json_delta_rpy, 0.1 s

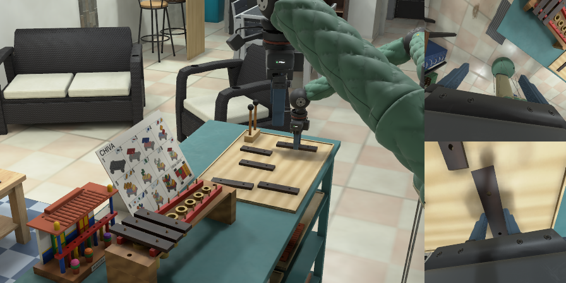R 433 -815 51, 0 0 -100, -27 -96 0, 35. L 589 315 636, 0 0 -100, 0 -100 0, 110. Base. Camera 644 1303 1003, 6 -91 -41, -100 -7 0

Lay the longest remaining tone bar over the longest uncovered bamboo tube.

{"right": {"position": {"x": 9.4, "y": 17.6, "z": 9.7}, "grip": 0.23}, "left": {"position": {"x": -0.4, "y": 0.4, "z": 0.1}}}
